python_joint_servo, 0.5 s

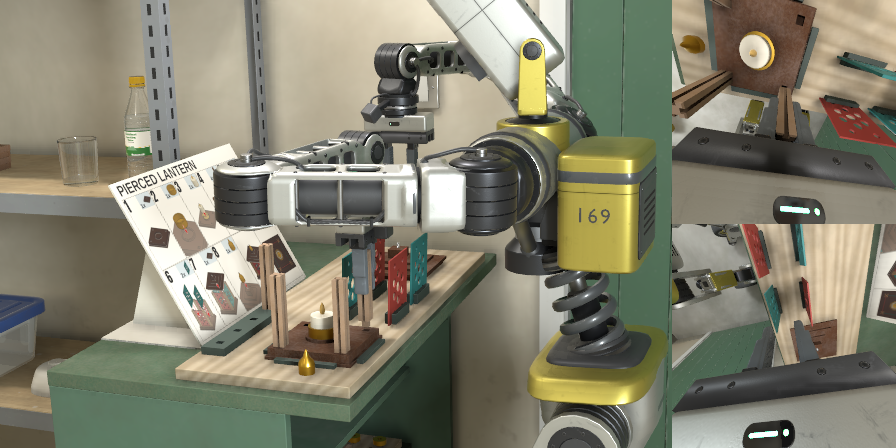R joints 126 53 -102 126 -62 92 -22, 319 -185 1074, 0 0 -100, 100 5 0, 29. L joints 92 25 -88 126 93 -91 103, 294 44 961, 0 0 -100, 4 -100 0, 18. Torso joints 398. Base. Camera -365 1546 1440, 41 -88 -23, -91 -42 -4
right.servo_j([2.207, 0.933, -1.778, 2.196, -1.088, 1.610, -0.383])
right.gripper.move(0.029)
left.servo_j([1.599, 0.439, -1.529, 2.196, 1.623, -1.596, 1.802])
left.gripper.move(0.018)
torso.move(0.398)
base.move(0.000, 0.000, 0.000)

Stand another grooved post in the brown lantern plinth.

left.servo_j([1.579, 0.440, -1.550, 2.196, 1.591, -1.583, 1.800])
left.gripper.move(0.000)
